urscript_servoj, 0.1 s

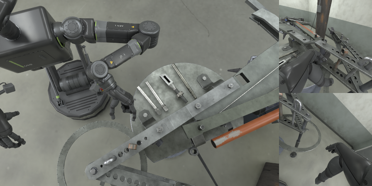R joints 133 34 -84 121 -90 95 -93, 411 -71 272, 0 0 -100, 100 0 0, 96, tips 15 -12 123, 21 106 124, 4 106 125, -13 107 122, -28 104 102. L joints 84 74 -56 139 42 -97 136, 487 317 217, 69 -27 -67, -39 -92 -4, 47, tips 15 -5 124, 15 -89 125, 6 -44 74, -10 -40 66, -21 -39 59. Torso joints 177. Camera 609 341 996, -25 9 -96, 31 95 1
servoj([2.3235, 0.5851, -1.4617, 2.1135, -1.5771, 1.6618, -1.6170]) # right
rq_move(0) # right
set_thumb([0.015, -0.012, 0.123]) # right
set_index([0.021, 0.106, 0.124]) # right
set_middle([0.004, 0.106, 0.125]) # right
set_ring([-0.013, 0.107, 0.122]) # right
set_little([-0.028, 0.104, 0.102]) # right
servoj([1.4703, 1.2889, -0.9801, 2.4345, 0.7292, -1.6981, 2.3718]) # left
rq_move(130) # left
set_thumb([0.015, -0.005, 0.124]) # left
set_index([0.015, -0.089, 0.125]) # left
set_middle([0.006, -0.044, 0.074]) # left
set_ring([-0.010, -0.040, 0.066]) # left
set_little([-0.021, -0.039, 0.059]) # left
set_torso([0.177])

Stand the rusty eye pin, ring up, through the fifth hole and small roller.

servoj([1.4663, 1.2883, -0.9813, 2.4462, 0.7257, -1.7063, 2.3837]) # left
rq_move(131) # left
set_index([0.015, -0.090, 0.125]) # left
set_middle([0.006, -0.043, 0.074]) # left
set_ring([-0.010, -0.040, 0.065]) # left
set_little([-0.021, -0.039, 0.060]) # left
